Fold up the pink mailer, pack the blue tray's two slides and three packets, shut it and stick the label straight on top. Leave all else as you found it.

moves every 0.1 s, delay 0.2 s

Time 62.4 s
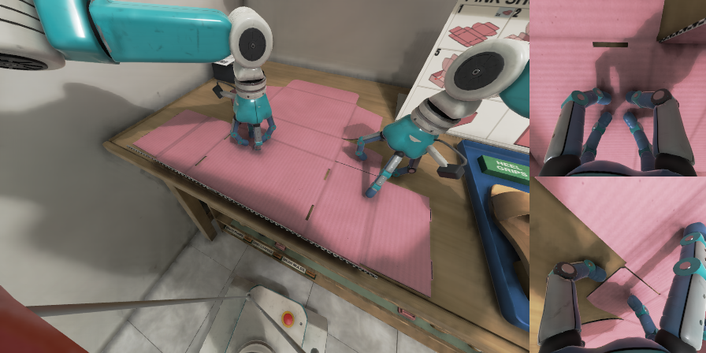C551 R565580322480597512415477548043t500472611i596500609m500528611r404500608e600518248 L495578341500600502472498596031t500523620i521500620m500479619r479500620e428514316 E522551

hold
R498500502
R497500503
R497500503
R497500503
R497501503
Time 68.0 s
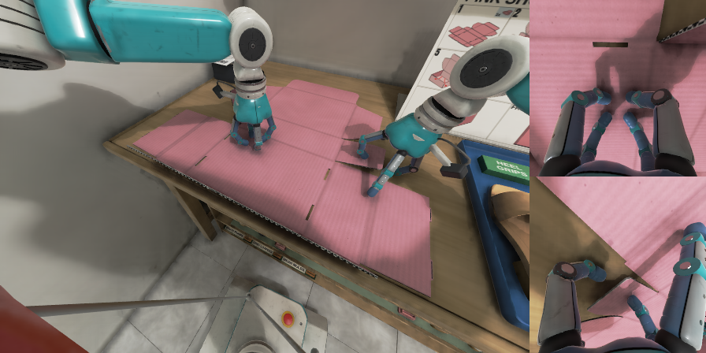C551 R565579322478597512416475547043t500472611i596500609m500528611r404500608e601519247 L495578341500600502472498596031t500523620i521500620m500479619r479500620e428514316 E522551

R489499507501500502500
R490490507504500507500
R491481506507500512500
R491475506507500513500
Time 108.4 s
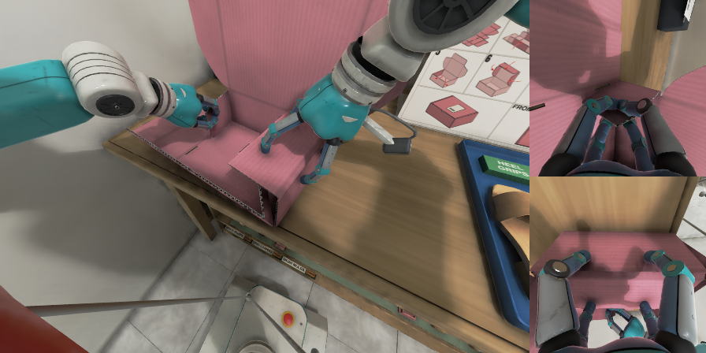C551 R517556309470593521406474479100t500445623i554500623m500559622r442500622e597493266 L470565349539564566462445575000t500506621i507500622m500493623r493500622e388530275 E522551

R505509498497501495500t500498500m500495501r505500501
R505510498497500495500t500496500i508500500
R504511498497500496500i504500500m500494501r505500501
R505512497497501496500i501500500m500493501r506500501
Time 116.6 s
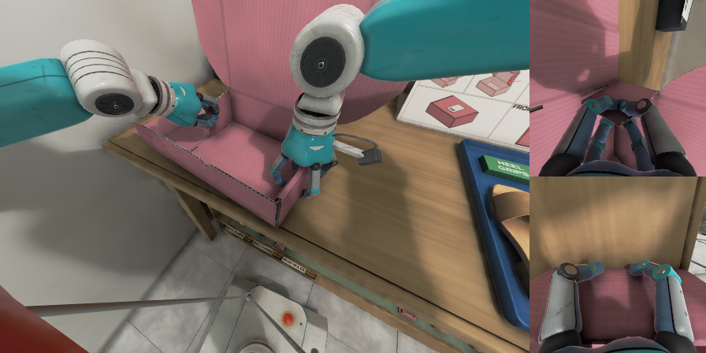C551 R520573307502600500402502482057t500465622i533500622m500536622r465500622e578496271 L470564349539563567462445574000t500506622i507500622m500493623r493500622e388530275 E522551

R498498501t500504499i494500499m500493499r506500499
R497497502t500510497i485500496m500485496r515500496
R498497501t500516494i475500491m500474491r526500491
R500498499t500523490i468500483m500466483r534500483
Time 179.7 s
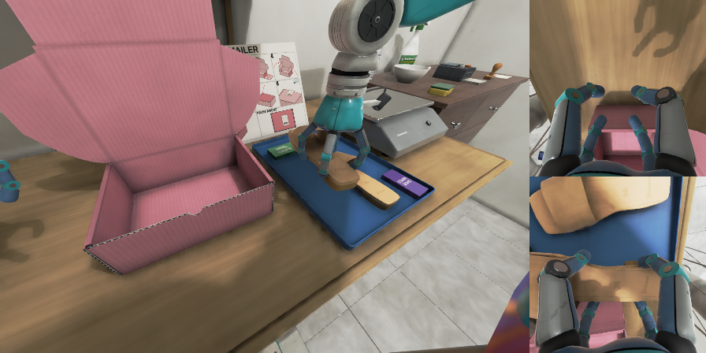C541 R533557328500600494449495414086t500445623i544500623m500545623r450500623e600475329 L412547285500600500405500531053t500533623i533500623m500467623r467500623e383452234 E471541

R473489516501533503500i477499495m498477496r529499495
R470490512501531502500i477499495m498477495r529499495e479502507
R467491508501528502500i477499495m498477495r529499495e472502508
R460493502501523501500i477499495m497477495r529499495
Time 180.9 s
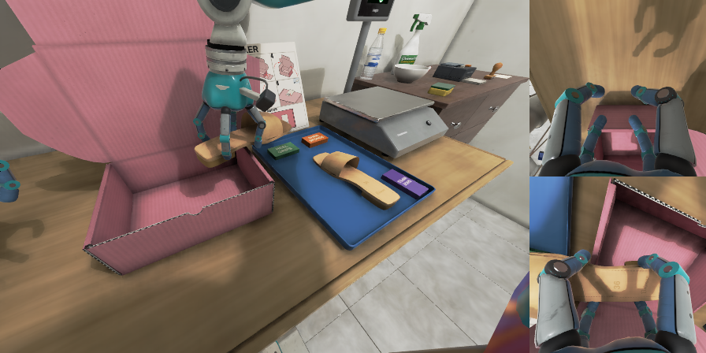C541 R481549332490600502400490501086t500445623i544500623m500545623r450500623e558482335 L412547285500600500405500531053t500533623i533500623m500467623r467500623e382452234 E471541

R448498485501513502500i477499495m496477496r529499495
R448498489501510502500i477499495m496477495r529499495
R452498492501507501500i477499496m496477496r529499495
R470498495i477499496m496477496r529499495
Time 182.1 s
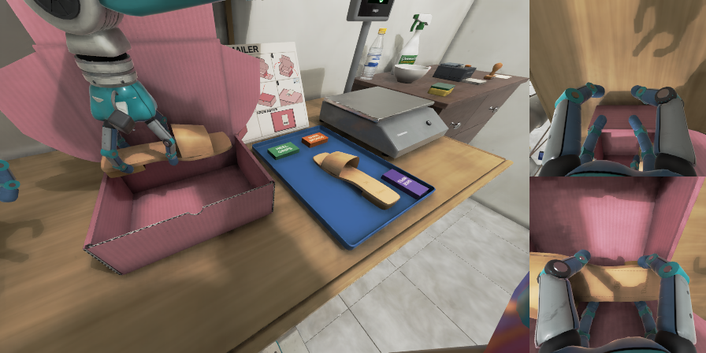C541 R446552324489599506404488526086t500445623i544500623m500545623r450500623e524486321 L412547285500600500405500531053t500533623i533500623m500467623r467500623e383452234 E471541

R500538498i477498496m495477496r529498495
R500532499i477498496m495477496r529498495
R501522499i478498496m495477496r529498495
R501513499500500500500t499516500i483499498m497482498r522499498
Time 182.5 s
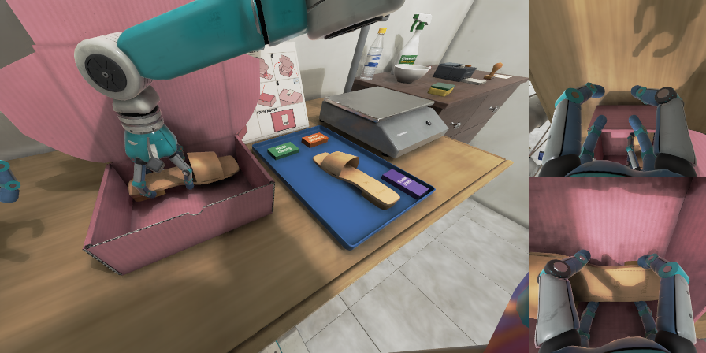C541 R448570325489599506404488526086t500445623i544500623m500545623r450500623e523495317 L412547285500600499405500531053t500533623i533500623m500467623r467500623e383452234 E471541

R500505500t500505501i494500500m499494500r508500500
Rt500499500i501500500m500501500r499500500
Rt500498500i502500500m500502500r498500500
Rt500497500i503500500m500503500r497500500
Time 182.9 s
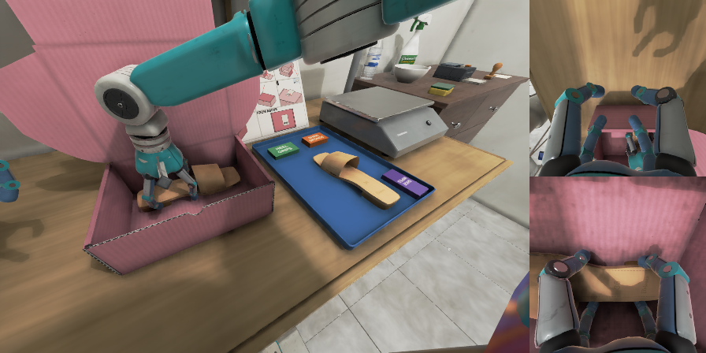C541 R448578325489599505404488526088t500444623i545500623m500545623r449500623e521500314 L412547285500600500405500531053t500533623i533500623m500467623r467500623e382452234 E471541

Rt500497500i504500500m500504500r497500500
Rt500499500i509500500m500509500r496500500
R501498499t500501500r498500500
Rt500504500i505500500m500505500r500500499
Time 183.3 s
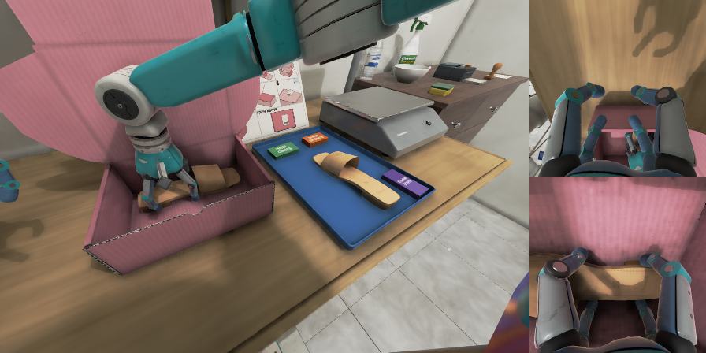C541 R448578325489599505404488526095t500440623i548500623m500549623r446500623e521500314 L412547285500600500405500531053t500533623i533500623m500467623r467500623e383452234 E471541

Rt500504500m500501500r501500500
hold
Rt500503500
Rt500503500
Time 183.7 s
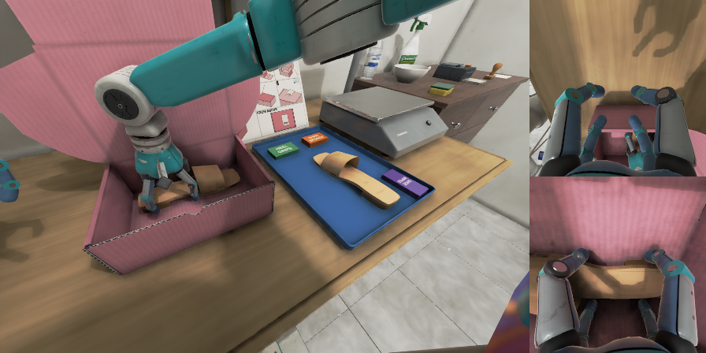C541 R448577325489599506404488526099t500442623i555500624m500555624r445500623e521500314 L412547285500600500405500531053t500533623i533500623m500467623r467500623e382452234 E471541

hold
hold
R500477500t500502500
R500455500
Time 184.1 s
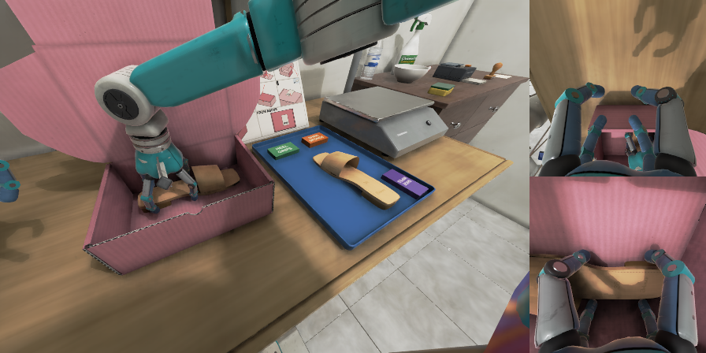C541 R448577325489599506404488526097t500445623i555500624m500555624r445500623e521500314 L412547285500600500405500531053t500533623i533500623m500467623r467500623e382452234 E471541

R501446500t500501500
R505450499500499500500t500499500e509472516
R517462499499493499500e520475519
R531476500499487499500e529486521
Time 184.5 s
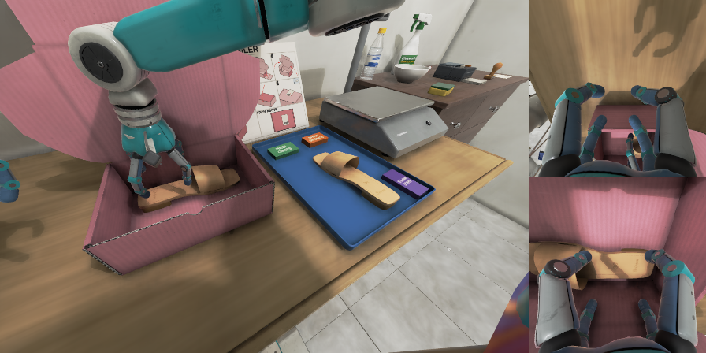C541 R448563325489599506404488526095t500446623i555500624m500555624r445500623e524492319 L412547285500600500405500531053t500533623i533500623m500467623r467500623e382452234 E471541

R543488501499482498500e540494521
R550495502499479498500e545495520
R552498501499478498500e546494517
R553498501499478498500
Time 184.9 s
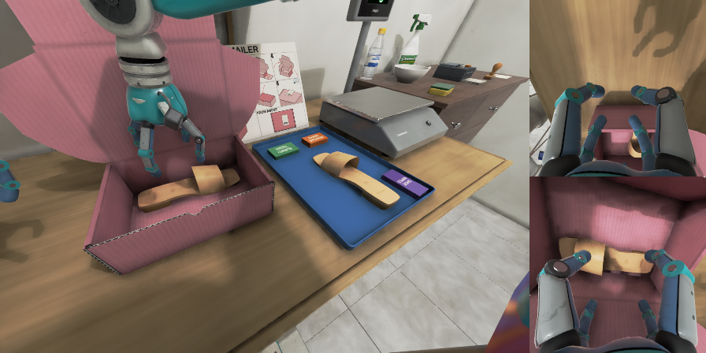C541 R459552326489599503401489509096t500446623i555500624m500555624r445500623e536485328 L412547285500600500405500531053t500533623i533500623m500467623r467500623e382452234 E471541

R552497501499478498500
R552497501499478498500
R553497501499478498500
R552498501499478498500
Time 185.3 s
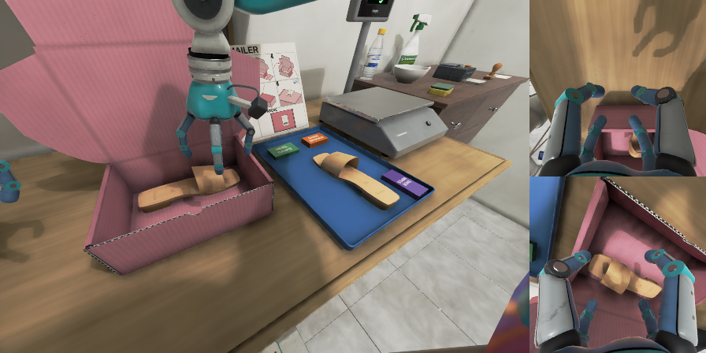C541 R482551327492600499403492477096t500445623i555500624m500555624r445500623e557482335 L412548285500600499405500531053t500533623i533500623m500467623r467500623e382452234 E471541

R552498501499478498500
R552497501499478498500
R552497501499478498500e544486492
R552498501499478498500e541483490
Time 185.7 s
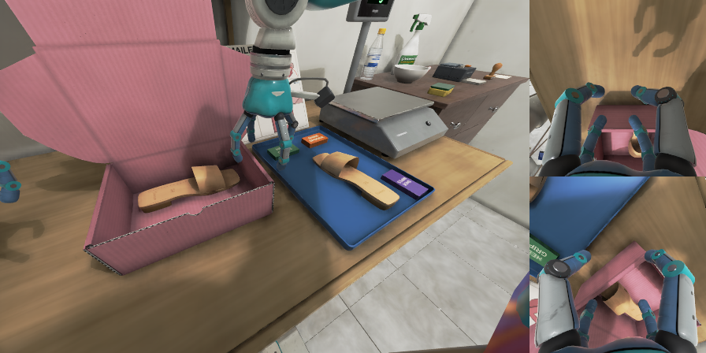C541 R505551327495600496416493446096t500445623i555500624m500555624r445500623e578479335 L412548285500600499405500531053t500533623i533500623m500467623r467500623e382452234 E471541

R551498501499478499500e540484487
R551498501499478499500e540486484
R550499501499478498500e539488482
R550502501499479498500t500496500i503500500m500503500r497500500e536489480
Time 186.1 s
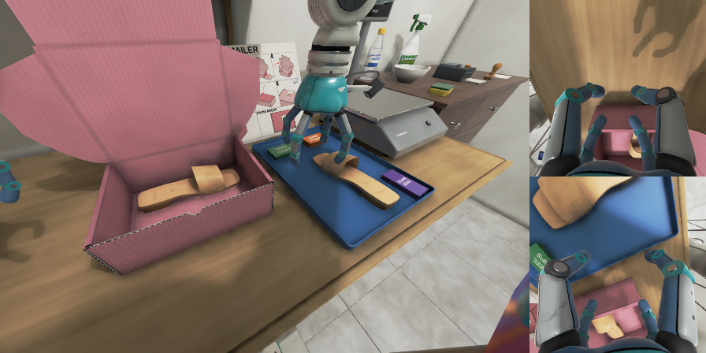C541 R527550328499600494438494422096t500445623i555500624m500555624r445500623e596472331 L412547285500600499405500531053t500533623i533500623m500467623r467500623e382452234 E471541

R548509502500485499500e531490480
R546518502500491499500t500497500e527496481
R543525503e523501483
R538528503e517502487
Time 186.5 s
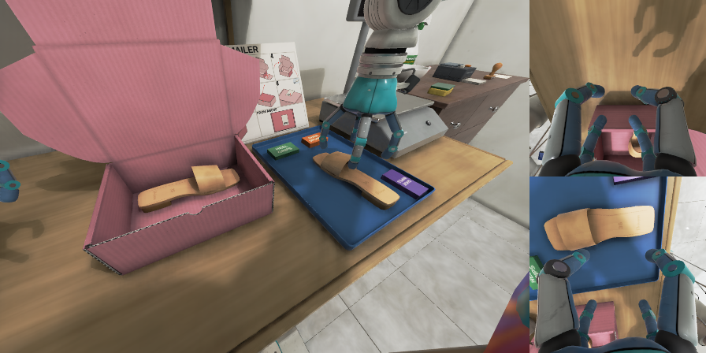C541 R549552329503600493462495407101t500443623i557500624m500557624r443500623e612467322 L412547285500600499405500531053t500533623i533500623m500467623r467500623e382452234 E471541

R523518502e509501493
R508505501e502502498
hold
hold
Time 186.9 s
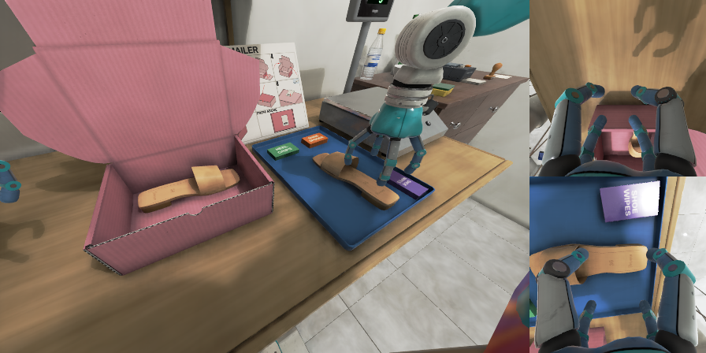C541 R564562330503600493466495406102t500442623i558500624m500558624r442500623e619467317 L412548285500600500405500531053t500533623i533500623m500467623r467500623e382452234 E471541

R503513504500499500500
R506527508500498500500
R506528506
R502521502
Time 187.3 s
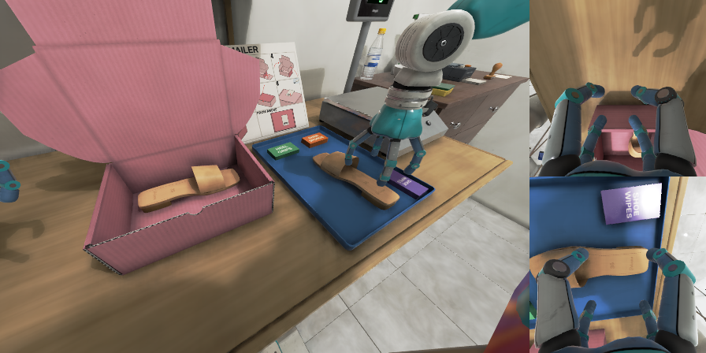C541 R565565332504600493466495406103t500442623i558500624m500558624r442500623e619469317 L412547285500600500405500531053t500533623i533500623m500467623r467500623e382452234 E471541

R500517499
R500517499
R500510499
R503506498t500506500i497500500m500497500r505500501
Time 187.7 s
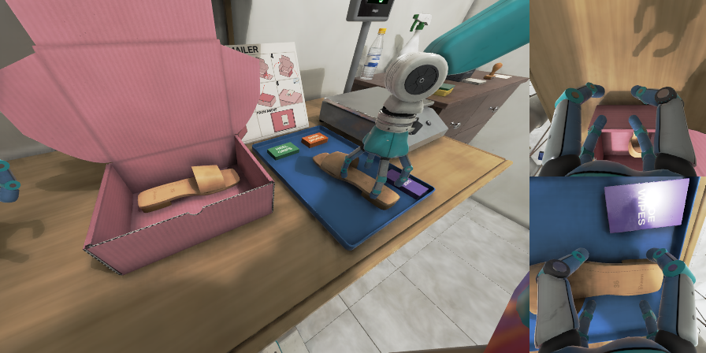C541 R566575333504600493467495406103t500442623i558500624m500558624r442500623e617475319 L412547285500600500405500531053t500533623i533500623m500467623r467500623e382452234 E471541

Rt500514500i489500500m500489500r513500501
R502505499499500498500r515500501
Rt500508500i489500499m500489499r515500501
Rt500492500i491500500m500491500r515500502
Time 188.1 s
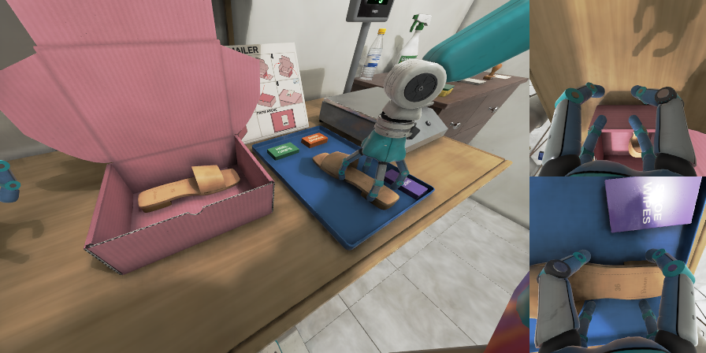C541 R565577333501600495467495406094t500448623i554500624m500555624r442500622e617476319 L412547285500600500405500531053t500533623i533500623m500467623r467500623e382452234 E471541

Rt500491500i495500500m500501500
Rt500501500i492500499m500491499r514500501
Rt500513499i480500496m500479496r525500499
Rt500521498i471500493m500470493r535500496
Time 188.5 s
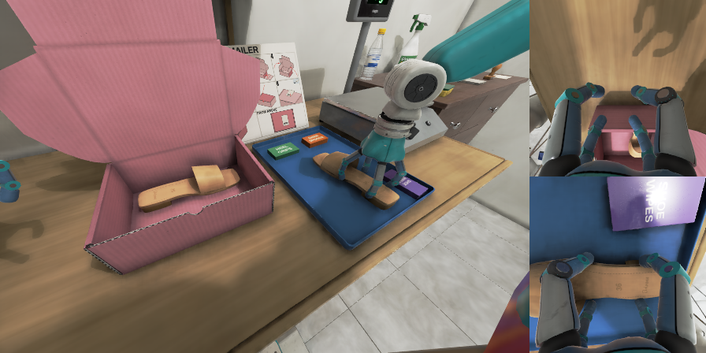C541 R565577334501600495468496405087t500447623i546500623m500547623r444500622e617476319 L412547285500600500405500531053t500533623i533500623m500467623r467500623e383452234 E471541

hold
Rt500512499i472500493r533500497
Rt500510499
Rr519500499
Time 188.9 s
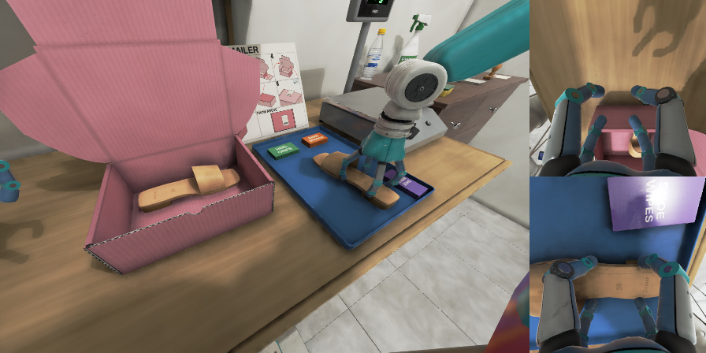C541 R565577334500600496467496406075t500457623i544500623m500545623r451500621e617476319 L412547285500600500405500531053t500533623i533500623m500467623r467500623e383452234 E471541

Rt500506499i477500494m500475495r509500500
Rt500503500i481500497m500480497r499500503 L501499500
R501499500500500500500t500499501i486500498m500485499r494500504
hold
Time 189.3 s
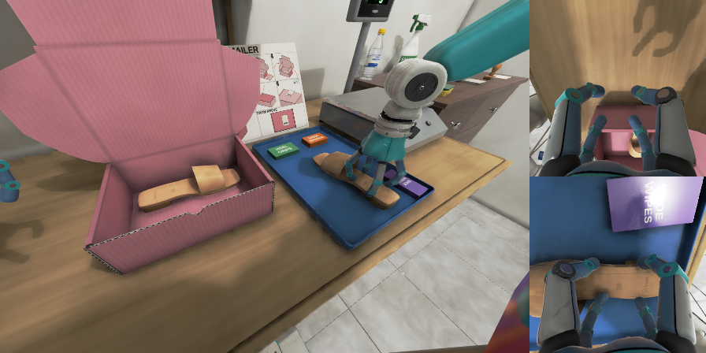C541 R565577334501600495467496406073t500459623i543500623m500545623r470500619e617476319 L412547285500600500405500531053t500533623i533500623m500467623r467500623e383452234 E471541

R500501500t500496501i491500499m500490499r490500503
Rt500494500i496500500m500494500r489500502
R500499500500500500500
hold
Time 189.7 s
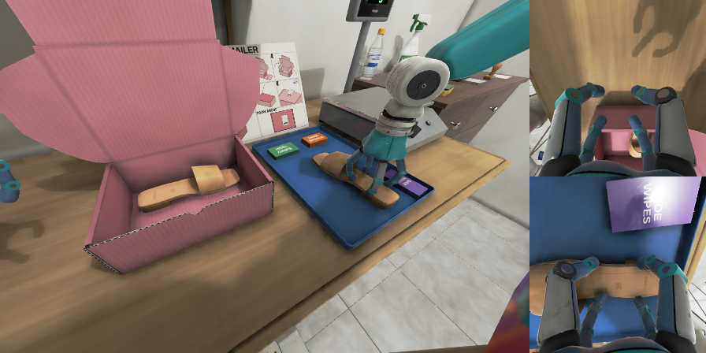C541 R565576334500600495467496406073t500457624i541500623m500544623r468500622e617475319 L412547285500600500405500531053t500533623i533500623m500467623r467500623e382452234 E471541

Ri495500499
hold
R500499500500500500500r498500500
Rt500501500i494500499m500492499r500500499
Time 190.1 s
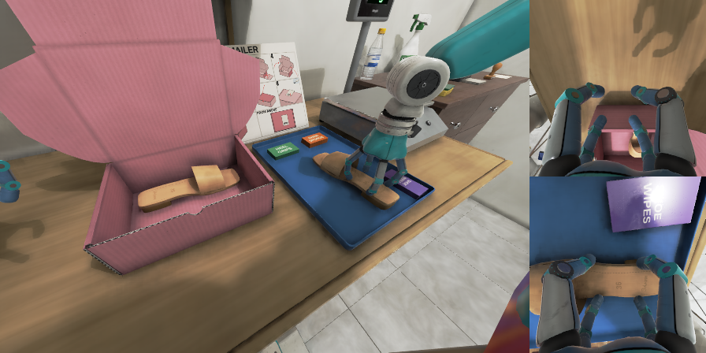C541 R565576334500600495467496406078t500452623i542500623m500544623r459500623e617475318 L412547285500600500405500531053t500533623i533500623m500467623r467500623e382452234 E471541

Rt500502500i493500499m500491499r502500499
Rt500503500i491500499m500489499r504500500
Rt500504500i490500499m500488499r505500500
Rt500502500i492500499m500489499r502500500
Rt500496500i501500501m500498500r494500501
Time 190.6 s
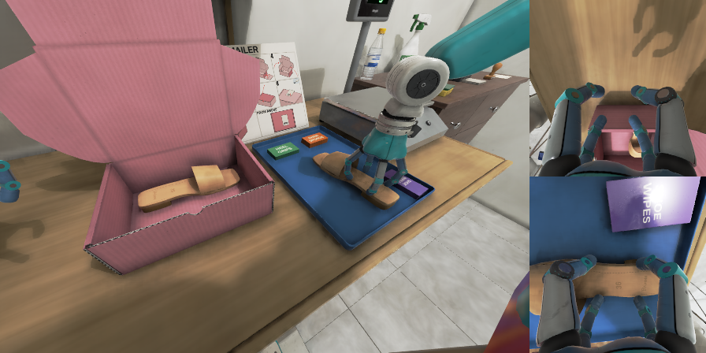C541 R565576334500600495467495406076t500454623i541500623m500544623r461500623e617475319 L412547285500600500405500531053t500533623i533500623m500467623r467500623e382452234 E471541

Rt500489500i512500501m500510500r483500501
Rt500487500i517500500m500514500r481500500
Ri517500499m500516499
Ri509500499m500509499
Rm500503500
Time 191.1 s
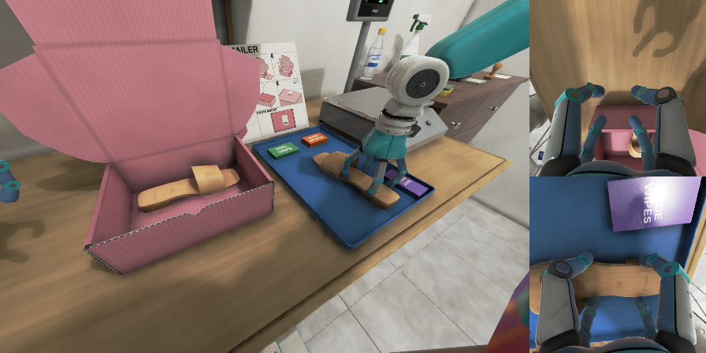C541 R565576334500600495467495406090t500446624i550500624m500550624r449500624e617475318 L412547285500600500405500531053t500533623i533500623m500467623r467500623e382452234 E471541

hold
Rr499500500
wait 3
R501499499
R503504497499498498500
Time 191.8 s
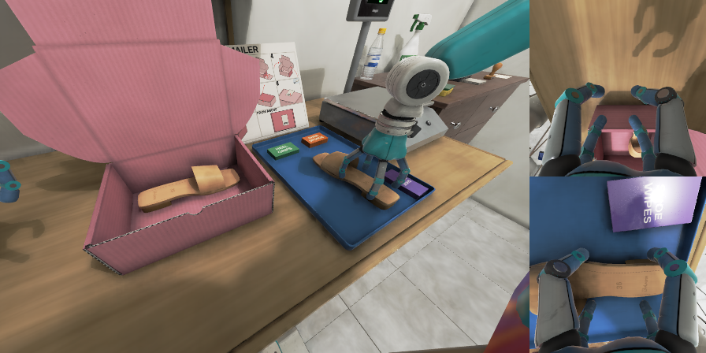C541 R565576334500600495467495406103t500442623i558500623m500558623r442500623e617475318 L412547285500600500405500531053t500533623i533500623m500467623r467500623e382452234 E471541

R504510495498495496500
R500499500500500500500
R500498499
hold
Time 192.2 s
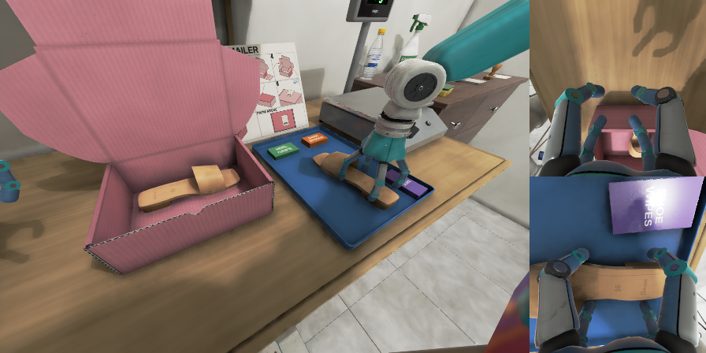C541 R566577334502600495470496405103t500442623i558500623m500558623r440500622e617476319 L412547285500600500405500531053t500533623i533500623m500467623r467500623e383452234 E471541

hold
hold
hold
Rt500499500m500501500r499500500
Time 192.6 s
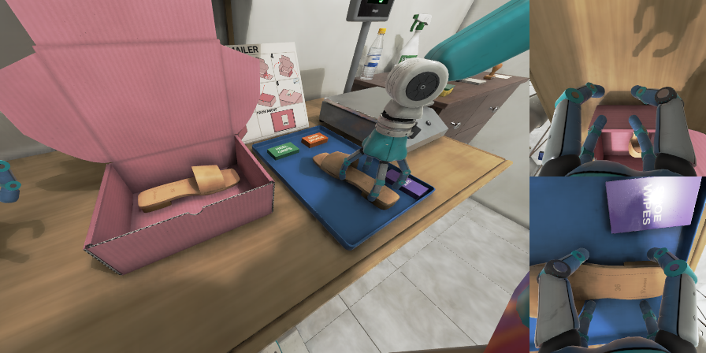C541 R566576333501600495468495405103t500442623i558500623m500558623r441500623e617476319 L412547285500600500405500531053t500533623i533500623m500467623r467500623e382452234 E471541

R500499498500497499500t500494500i505500500m500505500r494500500
R500498497500495499500
R500498496499494499500r494500500
R500498496499494499500r499500500
R500501497500496499500
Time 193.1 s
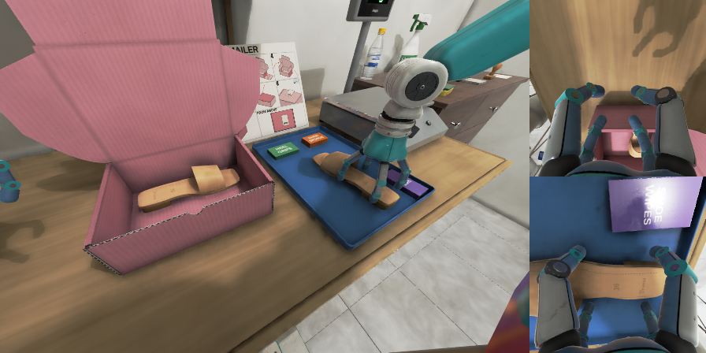C541 R566576333502600495472495404112t500437624i562500623m500562624r436500623e617476319 L412547285500600500405500531053t500533623i533500623m500467623r467500623e382452234 E471541

R500503499
R500505500
R500505500
hold
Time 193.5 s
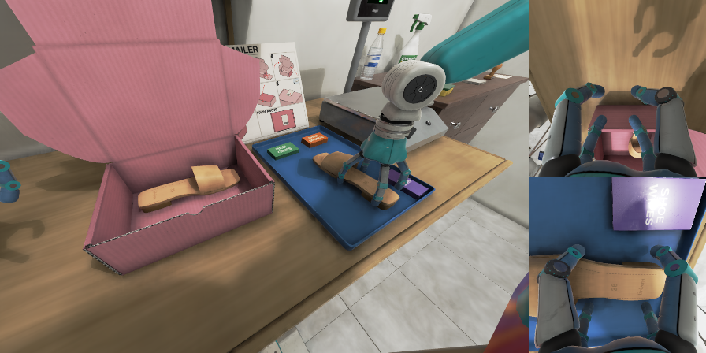C541 R565577332504600494477495403113t500436623i563500623m500563624r436500623e616476319 L412547285500600500405500531053t500533623i533500623m500467623r467500623e382452234 E471541

hold
hold
Rt500509500i491500500m500493500r508500500
Rt500513500i488500500m500489500r512500500
Ri488500500m500489500r512500500
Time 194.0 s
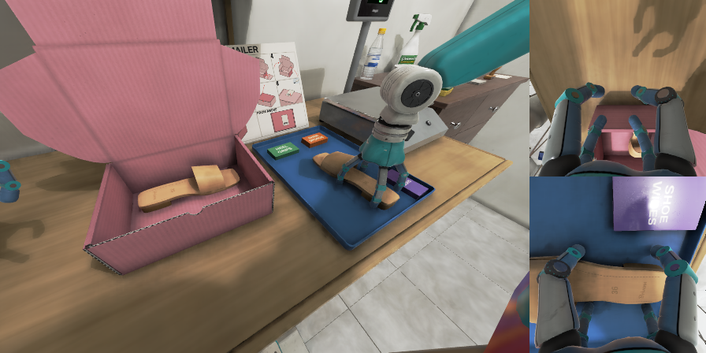C541 R565579332504600494477495403113t500436623i563500623m500563624r436500623e616477320 L412547285500600500405500531053t500533623i533500623m500467623r467500623e382452234 E471541

Rt500507500i488500500m500489500r512500500
Rt500492500i488500500m500489500r499500500
Ri495500500m500499500
Ri495500500m500504499
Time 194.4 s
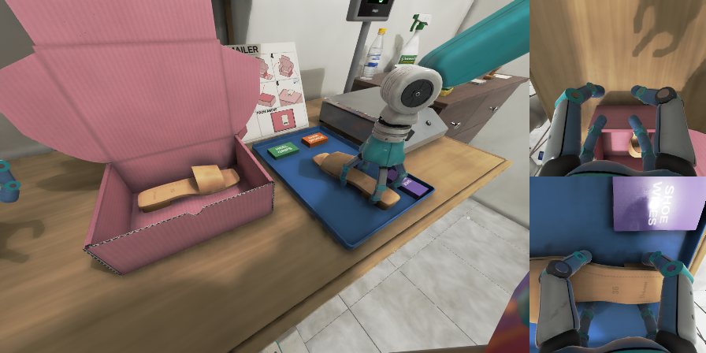C541 R565579332504600494477495403091t500446624i548500623m500551623r446500623e616477320 L412547285500600500405500531053t500533623i533500623m500467623r467500623e382452234 E471541

Rt500509500i490500499m500491499r512500500
Rt500519500i479500497m500478497r524500499
Rt500525499i472500493m500469494r533500496
R501499499i472500493m500471494
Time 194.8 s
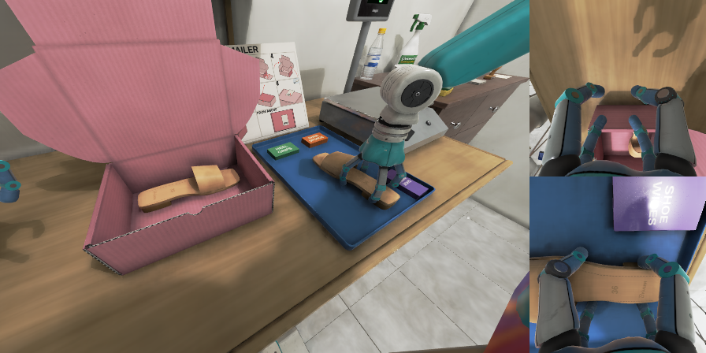C541 R565579332504600494477495403091t500443624i543500623m500548623r447500623e616477320 L412547285500600500405500531053t500533623i533500623m500467623r467500623e382452234 E471541

Ri472500492
hold
Ri473500493
Ri474500493
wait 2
R500476499
R499454500500501500500
R490450502500506500500
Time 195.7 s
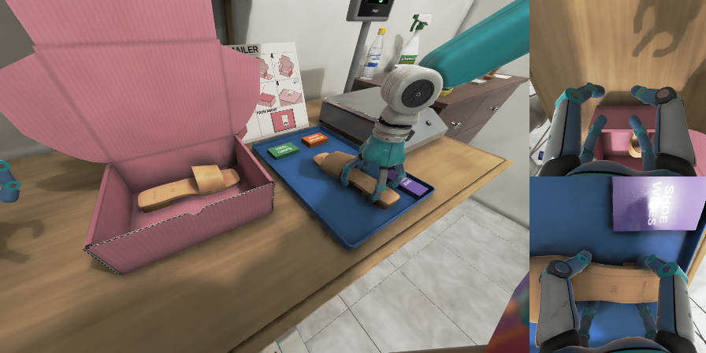C541 R566578332504600494477495403086t500446624i542500623m500546623r449500623e616477319 L412548285500600499405500531053t500533623i533500623m500467623r467500623e382452234 E471541

R480460503500512500500
R466472508500521500500
R455482511500529500500
R449487512500532500500e468508523
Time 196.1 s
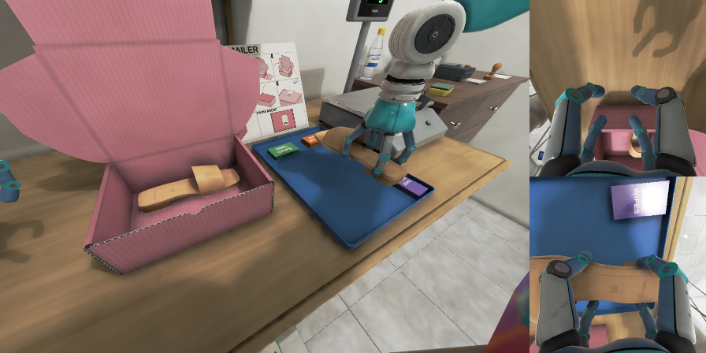C541 R560559333503600494464495407086t500446624i542500623m500546623r449500623e618468318 L412547285500600500405500531053t500533623i533500623m500467623r467500623e382452234 E471541

R449487511500532500500i473501493m501472494r529501495
R449487511500533500500i473501493m501472494r529501495
R449488510501533500500i474501493m501472494r529501495
R449489505501532500500i474501493m501472494r529501495
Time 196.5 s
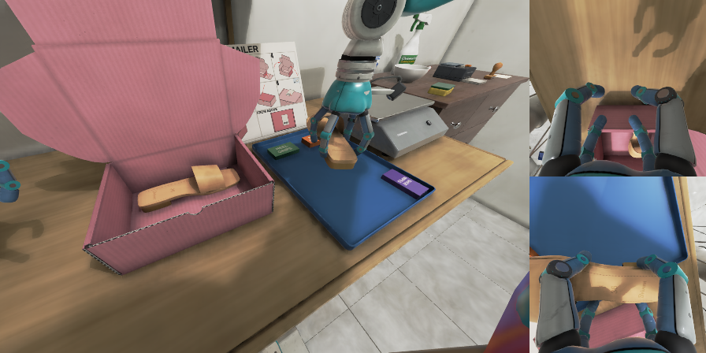C541 R538554338500600493425495434086t500446624i542500623m500546623r449500623e605471327 L412547285500600500405500531053t500533623i533500623m500467623r467500623e382452234 E471541

R451490498501530500500i474502493m501472494r529502495
R452492490501524500500i473502493m502472494r529502496
R454495483500517500500i474502493m502472494r529502496
R454497476500514500500i474502493m502472494r529502495e458505506
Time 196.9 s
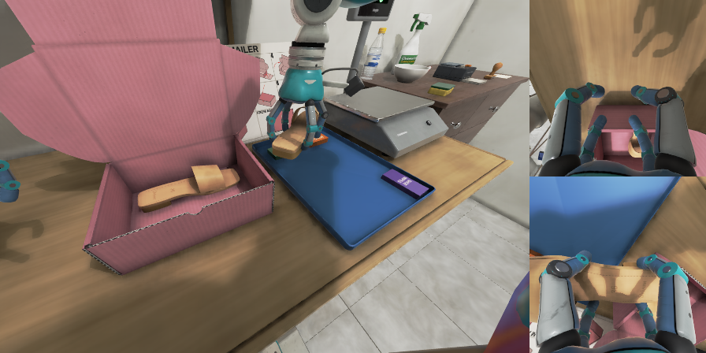C541 R516550339497600494404495474086t500446624i542500623m500546623r449500623e588475333 L412547285500600500405500531053t500533623i533500623m500467623r467500623e382452234 E471541

R455498472501514500500i474502493m502472494r529502495
R456498470501514500500i473502493m502472494r529502496
R455499469500514501500i473502493m502472494r529502496
R455498470500513501500i474502493m502472494r529502495
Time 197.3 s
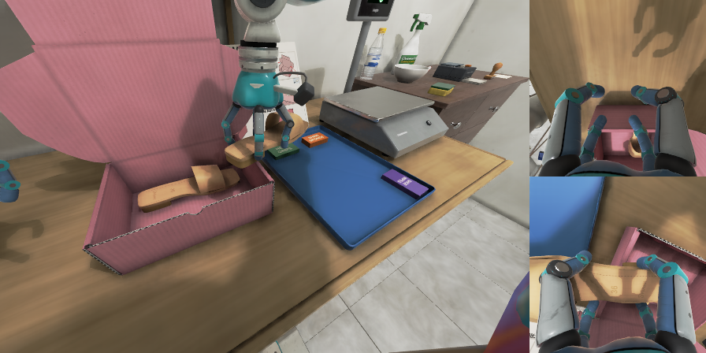C541 R496549329496600495400496496086t500446624i542500623m500546623r449500623e571478336 L412547285500600500405500531053t500533623i533500623m500467623r467500623e383452234 E471541

R455498469500513500500i474502493m502472494r529502495
R456498470501513500500i474502493m502472494r529502495
R455498470501513500500i473502493m502472494r529502496e452503485
R454498470500511500500i473502493m502472494r529503496e451503481
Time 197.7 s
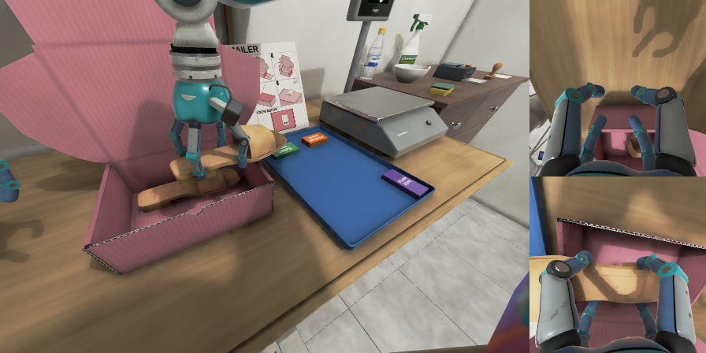C541 R476549316495600495401495516086t500446624i542500623m500546623r449500623e551482334 L412547285500600500405500531053t500533623i533500623m500467623r467500623e383452234 E471541

R457499473500509500500i474503493m502472494r529503495e457502480
R474499483i474503493m503472494r529503495
Ri474503493m503472494r529503495
R501498499i474503493m503472494r529503495
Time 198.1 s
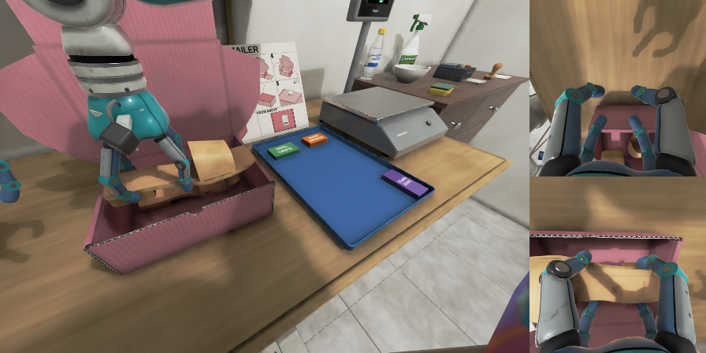C541 R457550304494600496405496531086t500446624i542500623m500546623r449500623e531483326 L412548285500600500405500531053t500533623i533500623m500467623r467500623e383452234 E471541

Ri474503493m503472494r529503495
R500501500i474503493m503472494r529503495
R501516502i474503493m503472494r529503495
R502534503i474503493m503472494r529503495
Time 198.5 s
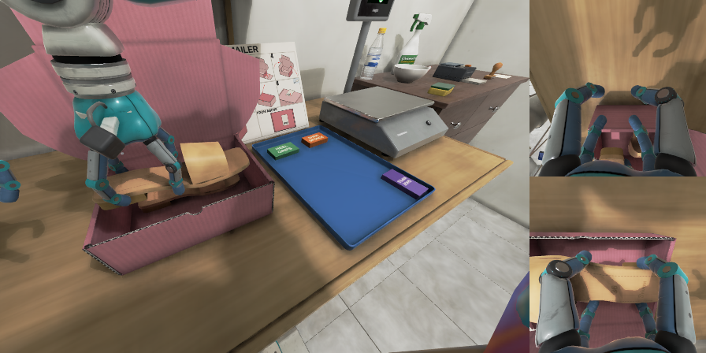C541 R457550304494600496405495531086t500446624i542500623m500546623r449500623e529483325 L412547285500600500405500531053t500533623i533500623m500467623r467500623e383452234 E471541

R501542502i474503493m503472494r528503495
R500541500i474503493m503472494r528503496
R501538499i474503493m503472494r528503496
R501533499i474503493m503471494r528503496
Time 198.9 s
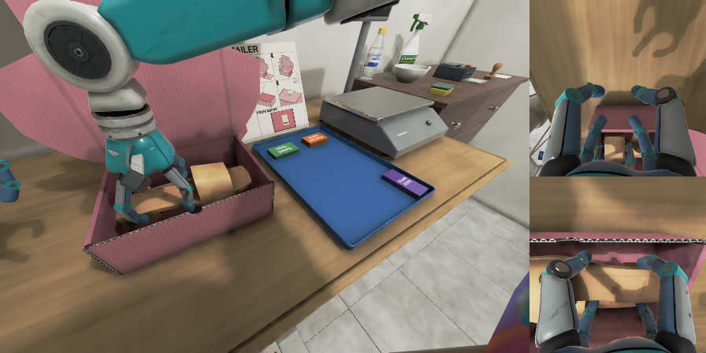C541 R457564305494600496405496531086t500446624i542500623m500546623r449500623e528491323 L412547285500600500405500531053t500533623i533500623m500467623r467500623e383452234 E471541

R500523499i474503493m503471494r528503496
R500514499t500514500i480503496m503478497r522503498
Rt500505500i493501499m501492499r507501500
R501500499t500499500i501500500m500501500r499500500
